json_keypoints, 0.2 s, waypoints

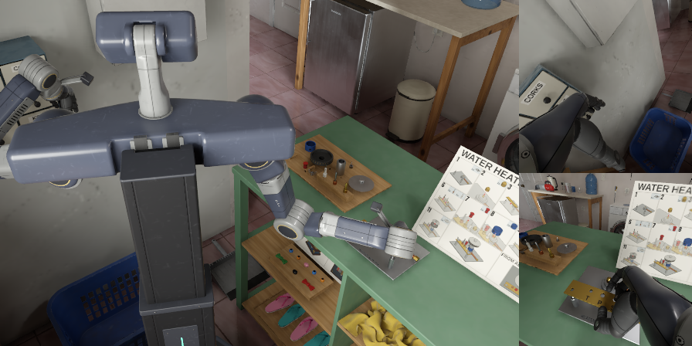R 52 -582 75, 46 25 -85, 48 -88 0, 18, tips 17 24 107, 17 68 108, 7 45 64, -11 43 56, -22 41 51. L 402 259 339, 0 0 -100, -100 0 0, 96, tips 15 12 123, 21 -106 124, 4 -106 125, -13 -107 122, -28 -102 104. Base. Camera -824 -51 1102, 76 -15 -64, -17 -98 2
{"right": {"points": [-3.5, -612.1, 176.4, 43.1, -565.2, 74.5, 61.1, -598.4, 74.5], "thumb": [17.2, 23.9, 107.2], "index": [17.5, 68.0, 107.6], "middle": [6.5, 45.1, 63.7], "ring": [-10.5, 43.1, 56.4], "little": [-22.2, 41.4, 51.1]}, "left": {"points": [402.1, 259.1, 458.7, 343.7, 259.0, 338.9, 459.7, 259.1, 338.6], "thumb": [15.1, 12.1, 123.1], "index": [21.1, -105.7, 124.2], "middle": [4.0, -106.2, 125.3], "ring": [-12.5, -106.9, 121.5], "little": [-27.7, -101.5, 103.8]}, "base": [0.0, 0.0, 0.000]}

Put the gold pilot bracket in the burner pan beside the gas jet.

{"right": {"points": [-0.5, -613.5, 173.4, 47.5, -570.9, 71.4, 58.6, -590.5, 70.9], "thumb": [17.8, 34.0, 103.2], "index": [19.1, 57.7, 103.2], "middle": [6.5, 45.0, 64.4], "ring": [-10.7, 43.3, 56.3], "little": [-21.6, 41.4, 51.9]}, "left": {"points": [401.9, 259.2, 458.7, 343.6, 259.0, 338.8, 459.6, 259.1, 338.6], "thumb": [15.1, 12.0, 123.1], "little": [-28.1, -104.4, 102.2]}, "base": [-0.1, 0.0, 0.000]}
